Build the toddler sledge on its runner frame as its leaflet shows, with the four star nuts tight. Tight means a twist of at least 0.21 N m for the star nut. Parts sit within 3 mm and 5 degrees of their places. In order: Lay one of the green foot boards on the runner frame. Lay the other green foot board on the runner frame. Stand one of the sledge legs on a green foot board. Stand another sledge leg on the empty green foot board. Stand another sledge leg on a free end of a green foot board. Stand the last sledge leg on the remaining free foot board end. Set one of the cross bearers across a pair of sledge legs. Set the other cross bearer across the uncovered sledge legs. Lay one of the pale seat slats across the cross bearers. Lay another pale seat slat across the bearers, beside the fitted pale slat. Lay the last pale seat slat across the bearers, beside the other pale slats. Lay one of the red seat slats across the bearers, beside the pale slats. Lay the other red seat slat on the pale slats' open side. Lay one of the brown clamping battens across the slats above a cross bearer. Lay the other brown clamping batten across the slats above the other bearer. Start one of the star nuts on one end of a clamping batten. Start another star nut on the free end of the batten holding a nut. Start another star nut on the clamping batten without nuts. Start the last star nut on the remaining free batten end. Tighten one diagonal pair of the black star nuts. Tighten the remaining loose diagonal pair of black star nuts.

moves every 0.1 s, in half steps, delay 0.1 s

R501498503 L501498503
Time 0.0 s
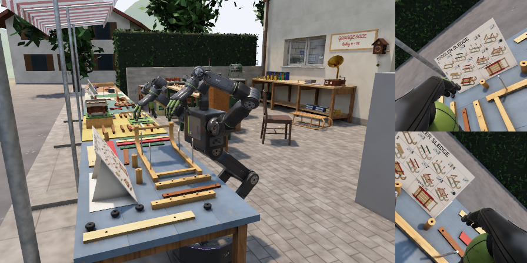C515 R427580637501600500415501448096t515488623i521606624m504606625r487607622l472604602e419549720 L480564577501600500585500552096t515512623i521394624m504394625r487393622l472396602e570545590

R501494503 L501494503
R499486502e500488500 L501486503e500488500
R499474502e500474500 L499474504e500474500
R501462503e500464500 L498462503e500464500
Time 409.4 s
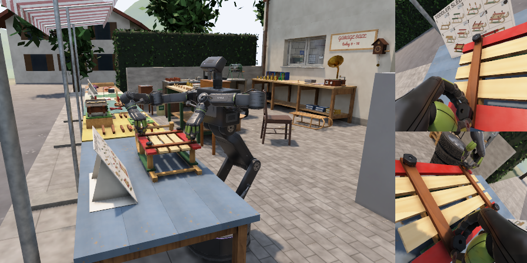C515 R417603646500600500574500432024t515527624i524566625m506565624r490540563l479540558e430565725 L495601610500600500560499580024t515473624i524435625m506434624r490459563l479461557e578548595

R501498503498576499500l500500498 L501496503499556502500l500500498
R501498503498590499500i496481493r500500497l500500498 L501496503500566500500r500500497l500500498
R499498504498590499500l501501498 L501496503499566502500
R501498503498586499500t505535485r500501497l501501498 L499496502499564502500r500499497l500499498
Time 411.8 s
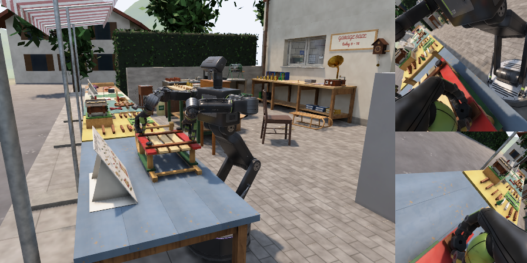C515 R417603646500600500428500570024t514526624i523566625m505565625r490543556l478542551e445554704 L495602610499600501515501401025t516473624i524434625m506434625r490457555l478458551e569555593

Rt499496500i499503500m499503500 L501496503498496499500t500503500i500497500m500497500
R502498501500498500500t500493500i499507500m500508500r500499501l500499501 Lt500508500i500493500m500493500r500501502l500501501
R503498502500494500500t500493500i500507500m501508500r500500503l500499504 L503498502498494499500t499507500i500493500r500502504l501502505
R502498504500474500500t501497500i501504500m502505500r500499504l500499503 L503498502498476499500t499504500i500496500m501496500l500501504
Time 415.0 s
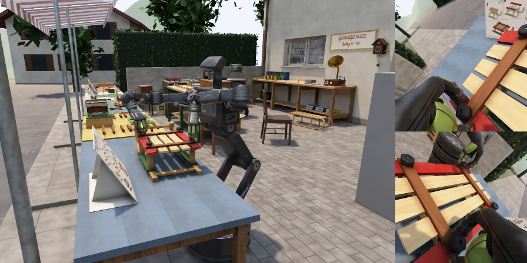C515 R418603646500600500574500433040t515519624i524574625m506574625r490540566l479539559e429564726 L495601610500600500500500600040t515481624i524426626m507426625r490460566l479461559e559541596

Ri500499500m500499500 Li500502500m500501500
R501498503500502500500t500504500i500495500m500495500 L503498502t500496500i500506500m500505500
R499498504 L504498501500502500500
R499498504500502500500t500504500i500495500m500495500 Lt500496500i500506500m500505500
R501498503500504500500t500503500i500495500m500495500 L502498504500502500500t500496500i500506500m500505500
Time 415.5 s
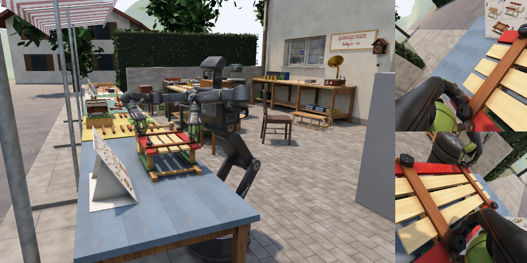C515 R417603646500600500573500432032t515523624i524570625m506570625r490540566l479539559e429564726 L495601610500600500501500600032t515477624i524431626m507430625r490460566l479461559e560541596

Rt500503500i500495500 L502498504500504500500i499501500m500505500
R501498503500502500500t500503500i500499500m500495500 Lt500496500m499500500
R501498506500502500500t500505499i499496499m500497499 L501498503500502500500t500494499i499507499m500503499
R501498506500506500500t501520495i498489497m500491496r500500498l500500498 L499498504500506500500t501480494i498514496m499510496r500500497l500500498
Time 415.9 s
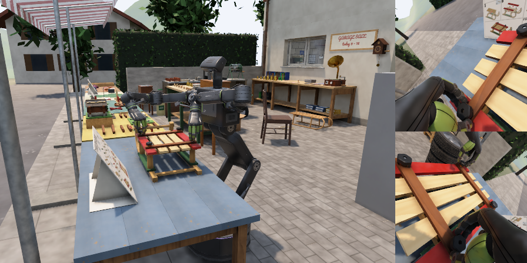C515 R418603646500600500572500430028t515524624i524568626m506566626r490540566l479539559e429564727 L495601610500600500503500600029t515475624i524432626m506432626r490460566l479461559e561541596

R499498504500526500500t503531488i498483494m499485493r500500497e489498528 L501498503500524500500t503467487i497521493m499517493l501500497
R499498504500550500500t504533487i498482494m499483493l501500497 L502498504500546500500t504465485i497521492m499518492r500500497
R499498504497570501500t504529489i498484495m499486494r500500497e476492566 L502496504499566502500t504464485i497522492r500500497l501499497
R501498503497586501500t504533486i497482493m500483492r500500497l501501497 L502496504499580502500t502465485e587530499
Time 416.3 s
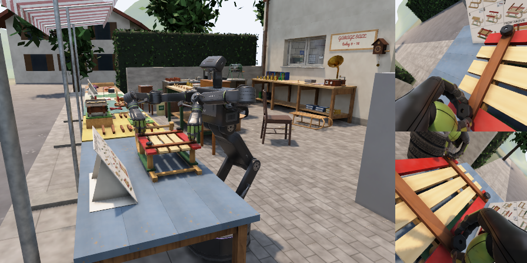C515 R417603646500600501552501414024t515527624i525566625m506566625r490540563l479539557e426564733 L495601610501600500527500596024t516473624i524434626m505435625r490460563l479461557e566542595

R502496504498588499500 L502496504499582502500r500500497l500500498
R501498503498584499500r500500497l500500498 L501498503499580502500r500499497l500500498
R501498503498582499500l500500498 L501498503501578503500
R502498504500582500500t505533486i496482494r500501497l500500498 L502496504501578503500r500499497l500499498
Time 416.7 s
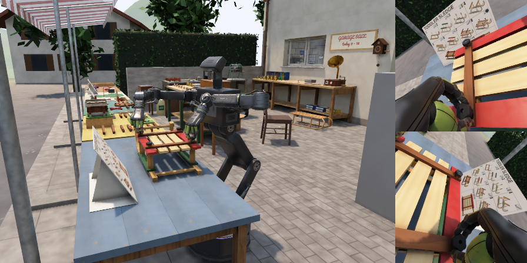C515 R418603646500600501491501400024t515527624i525566625m507566625r490540560l479540554e423558745 L495601610500600500576500564024t516473624i523433626m505434625r490459559l479460554e583550595

R502498504500584500500e504486486 L502498504499578502500
R501498503498586499500 L501498503500580500500
R501498503498588499500r499501499l500501499 L499498504500582500500t501466486i498523492r500499499l500499499
R501498503500590500500t504531488i497482494m499484493 L501496503501584503500e500504500
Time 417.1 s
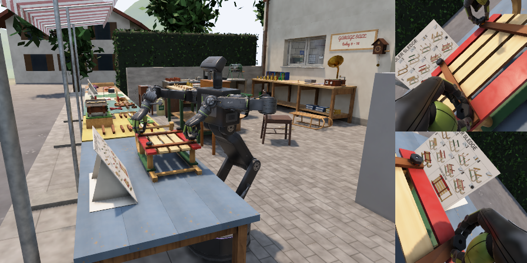C515 R418603646501600500435500424024t516527624i524566625m507566625r490541557l479540552e424554743 L495602610501600500599499511024t516473624i523434626m505434625r490459557l478459552e594555597

R502498501500590500500t504532487i497481494r500501499 L501498503501584503500
R501498503500592500500t504533486i497481493r500501499l500501499e531486424 L501498503499588502500
R501498503500596500500e541482412 L501496503499592502500
R501498503500598500500r500501499 L501496503499592502500
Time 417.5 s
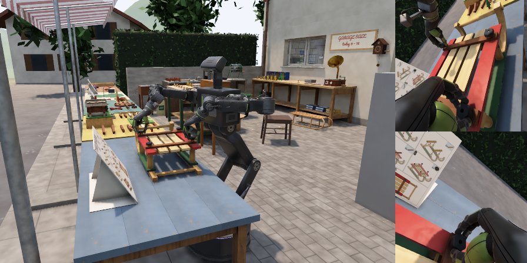C515 R418603646500600500402500482024t516527624i523566625m506565625r490542556l478541551e429551730 L495602610501600500586499450023t515473624i526435626m505434625r490458556l478458551e591555596

R501498503500600500500 L501498503499592502500
R501498503500600500500e557514413 L499496504499594502500e419488488
R501498503500598500500 L498496503499592502500
R502498504500568500500 L498496503499566502500
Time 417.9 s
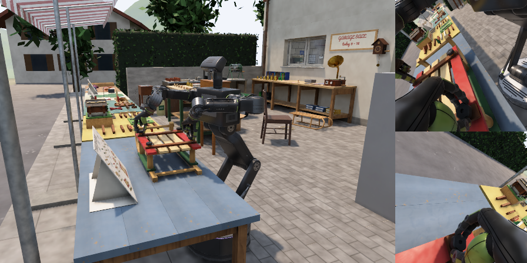C515 R418603646500600500415500553024t516527624i523566625m506565625r490543556l478542551e439551712 L495602610500600500534500406023t514473624i526436626m505434625r490458556l478458551e577554593

R501498506498530499500 L499496504500528500500
hold
hold
R501496503500498500500t502523493i499488497m500489496 L501496503t502476492i496513496m500512496
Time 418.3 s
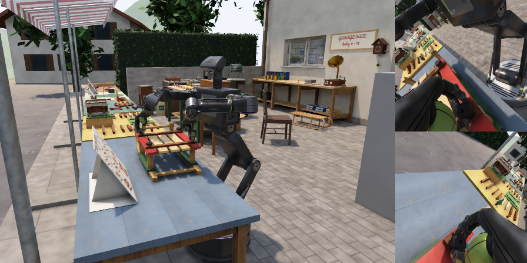C515 R418604646500600500429500570024t516527624i523566625m506565625r490543556l478542551e445554705 L495602610500600500514500401023t514473624i526436626m505434625r490458556l478458551e569553593

Rt500505499i500497499m500497499 L501496503499498502500t500494499i499503499m500503499
R501496503500498500500t500498500i500501500m500501500 Lt500501500i500499500m500499500
R501496503500496500500t500497500i499504500m500504500 L499498502500496500500t500503500i501497500m500497500
Rt500494500i499506500m500507500r500500501l500500501 L499498502t500505500i500492500m500494500r500500501l500500501
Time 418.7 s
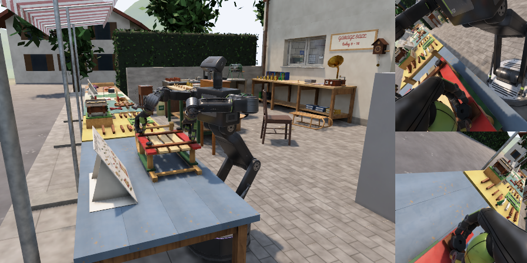C515 R417603646500600500428500569028t516524624i524568625m506567625r490543556l478542551e445553705 L495601610500600500515500401027t515475624i526434626m505432626r490458556l478458551e569554593

R501498503500494500500t499494500i500508500m500508500r500499504l500499504 L501498503500494500500t500507499i499491499m501491499r500501502
R502498504500470500500t499496500i500504500m500504500l501497504 L501498503500478500500t500505500i498494499m501496500r500502506l501502505
R502498504500444500500i501501500r500498506l500499504 L502498504500458500500t500502500i498498500r500500504l500501503
R501498506500418500500t500501500r500500504e453480565 L502496504500438500500i499501500r500500503l500501502e553498506
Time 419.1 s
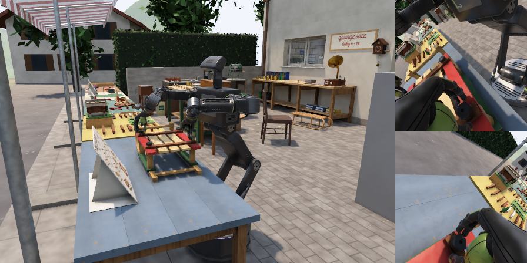C515 R417603646500600500418500557041t515519624i523575625m506574625r490542560l478540554e443553707 L495602610500600500527500404042t514481624i525425625m506425625r490459560l478460554e571554593

R501498506500402500500r500500504l500500502 L501496506500426500500t501499500i499501500r500500502l501502503
R501498506500394500500r500500502 L501496506500420500500
R501498503500392500500r500500502l500500502e456496588 L501498503501418498500r500500502
R499498502500392500500r500500502l500500502 L499498502501418498500r500500502l500500501
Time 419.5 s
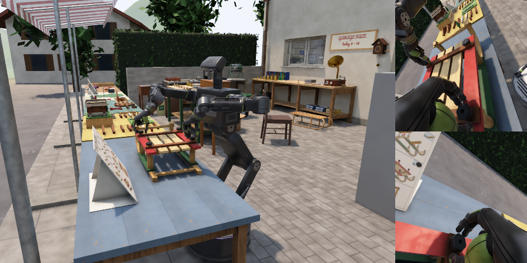C515 R418603646500600500401500487039t515520624i524574625m506574625r490541564l478540557e432550724 L495601610500600500574500433040t515481624i524426625m506426625r490459563l479462558e584554595

R499498502500394500500 L501498503500420500500r500500502l500499501
R501498503500400500500r500499501l501500501e476520570 L499496504500424500500
R499498504500404500500e484514554 L501498506500426500500r500500501l500499501
R499496502499410497500 L499498504500430500500
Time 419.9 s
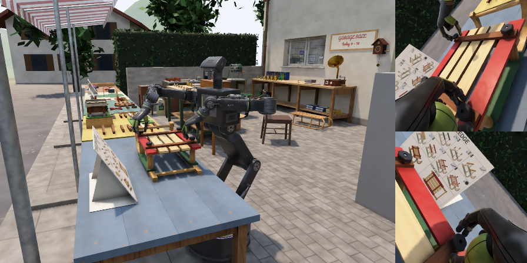C515 R418603646499600501438500421039t515520624i524574625m506574625r490541566l478540559e425552741 L495601610500600500599500485040t515481624i524426625m506426625r490459565l479461559e593556597

R497498501499416497500l500499501 L501498503501434498500
R499500502498418499500e496532502 L499498502501436498500e482484495
R498498503500418500500 L499496502500436500500
R499496502500416500500e505552467 L499496504500436500500
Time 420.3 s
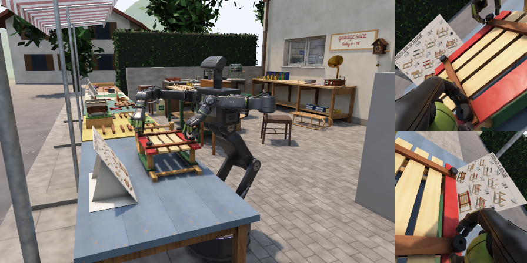C515 R418603646500600501497501400039t515520624i524574625m506574625r490540566l479539560e423557746 L495602610500600500594500533040t515481624i524426625m506426625r490459566l479461559e593554597

R501498503500412500500 L499498504501434498500
R501502503500404500500e526544417 L499498504501428498500
R502500501499418502500 L499498502500438500500
R503502502500456500500 L501498503500466500500
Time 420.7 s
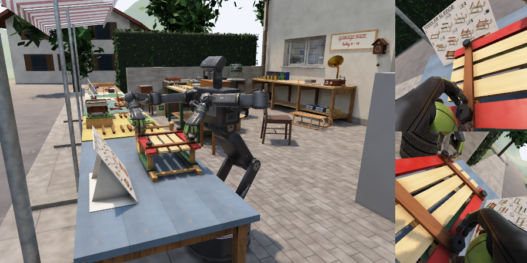C515 R418603646501600500559499419039t515520624i524574625m506574625r490540566l478539560e426566734 L495601610500600500567500574040t515481624i524426625m506426625r490459566l479461559e583548595

R502496504500486500500 L502498504
L504496505498500499500
hold
hold
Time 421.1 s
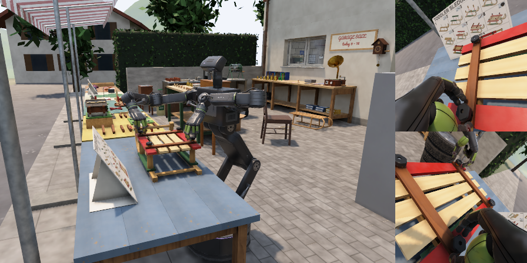C515 R418603646501600500568499427039t515520624i524574625m506574625r490540566l478539560e428567729 L495601610500600500560500580040t515481624i524426625m506426625r490459566l479461559e579547595

hold
L499498502
R499498502
hold
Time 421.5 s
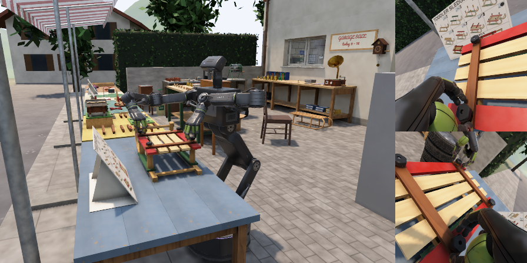C515 R418603646501600500568500427039t515520624i524574625m506574625r490540566l478539560e428567728 L495601610500600500560500580040t515481624i524426625m506426625r490459566l479461559e579546595

hold
R501498506499502502500t500504500i500495500m500496500 L502498504t500496500i500504500m500505500
L502500504500502500500
R501500506500502500500i500495500m500495500 Lt500496500i500504500m500505500
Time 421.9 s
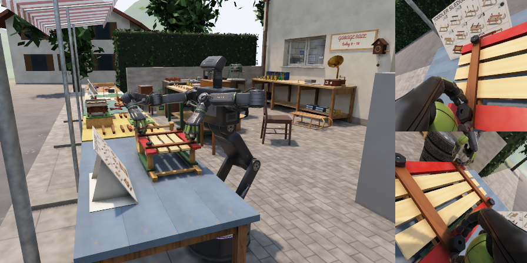C515 R417603646500600500567500426035t515522624i524572625m506572625r490540566l478539560e428567729 L495601610500600500560500580036t515479624i524428625m506429625r490459566l479461559e579547595

Rt500503500i500495500m500495500 L502498504500502500500t500497500i500504500m500505500
R501498503500504500500t500503500i500495500m500495500 L502498504500504500500t500497500i500504500m500500499
Ri500499500m500495500 Lt500497500i500504500m500500499
R499498504500504500500t500506499i499496499m500498499 L501498503500502500500t500496500i500499500
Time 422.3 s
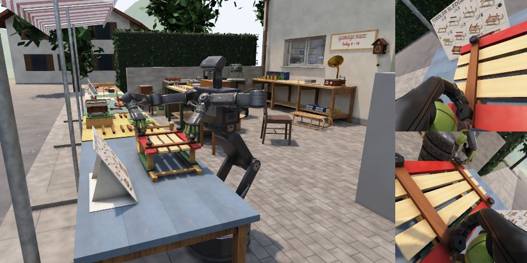C515 R418603646500600500566500425028t515524624i524567626m506567625r490540566l478539560e428567729 L495601610500600500562500578029t515475624i524432625m506430625r490459566l479461559e580547595

R499498504500508500500t502520495i498489497m500492497r500500498l501501498 L499496504500506500500i500499500
R501498503500528500500t503531488i497483494m499486493r500500497 L499496504500522500500t500494499i499505499m500503499
R501498503500552500500t503530489l501500497 L501498503499538502500t501481494i499513497m500510497r500500498l500500498
R501498503500572500500t503531488i497482494m500484493r500500497l500500497e482496564 L501498503499554502500t503468487i498519494m499517494r500500497
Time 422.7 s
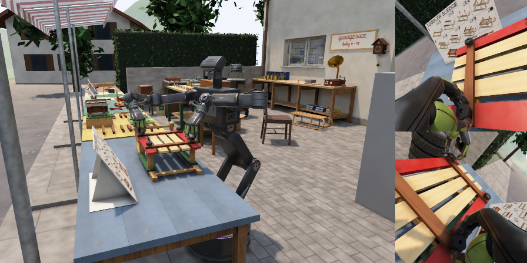C515 R417603646500600501554500416024t515527624i524566625m505566625r490540564l479540558e427567732 L495601610500600500571500571027t516473624i524432625m506431625r490459566l479461559e582548595

R501496503497584501500r500500497 L501496503500564500500t503465485i498519493m499517493l501500497e548520510
R501498503498588499500t504533487i498481494m500484494r500500497l500500498 L502496501499566502500t503465485i497519493m500518493r500500497
R501498503498588499500t504535485i497480493m499482492r500500497l501501498 L500496500499566502500r500500497l501499498
R501498503498588499500m499482492l501501498e498488506 L500496500499566502500m500518493l500500498
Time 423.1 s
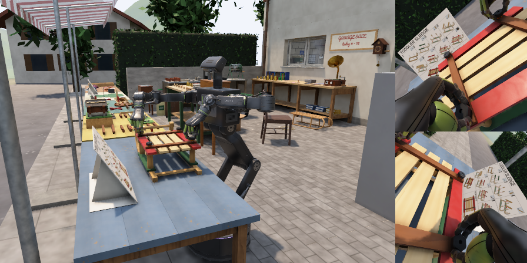C515 R418603646500600500496500400024t515527624i525566625m506566625r491540560l479539555e423565744 L495602611500600500595500532023t516471624i525435625m506432625r490459562l479461556e592553597

R501498503498590499500r500501497l500501498 L500496500501568503500i497518494r500500497l500500498
R501498503498594499500 L500496500501570503500
R501498503500600500500 L500496500499574502500m500517493r500499497l500499498
R501498503500604500500r499501499l500501498e521478428 L497498501499580502500
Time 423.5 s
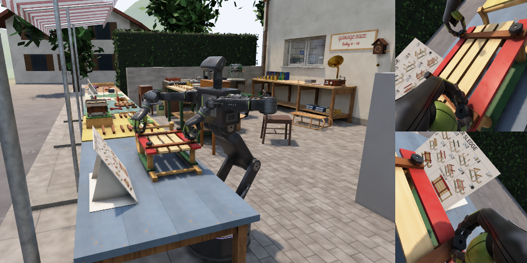C515 R418603646500600500434500425024t515527624i524566625m506566625r491541557l479541552e424562743 L495602611500600500598500481023t517472624i525436625m506433625r491459559l479460554e594555598

R501498503500608500500 L497498501500582500500
R501498503500610500500 L497496501499582502500r499499498l500499498e447486486
R501498503500608500500r500501499e546496404 L496496502499584502500
R501500503501608498500e557474406 L496496502499584502500
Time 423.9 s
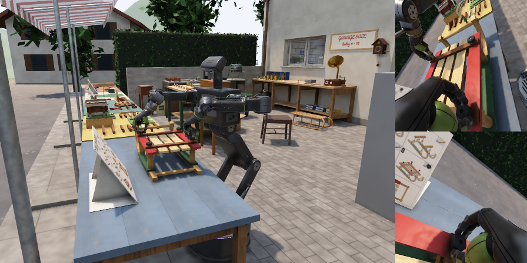C515 R418603646500600500400500495024t515527624i524566625m506566625r490542557l478542551e429559726 L496602610500600500570500429023t518472624i525435625m506433625r490458557l478459552e586554595

R501500503499608497500e567458410 L496496502500582500500
R501498503500604500500e574476412 L495496504500578500500t499465484r500499500
R502498504499572502500 L495496504500556500500
R501498506500530500500 L495496504500526500500
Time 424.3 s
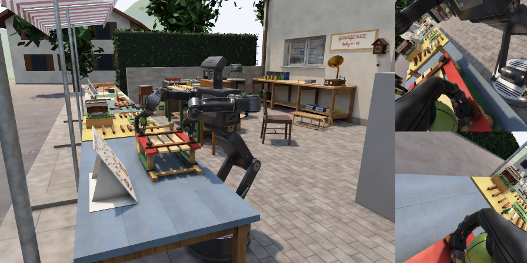C515 R418604646500600500424500565024t515527624i524566625m506566625r490542556l478542551e442554708 L495602610500600500520500402023t518472624i525435625m506433625r490458556l478459551e572552593

hold
R502498504500500500500
hold
Rt503531488i498481494m499484493r500501500 Lt498469487i496517494m499515494
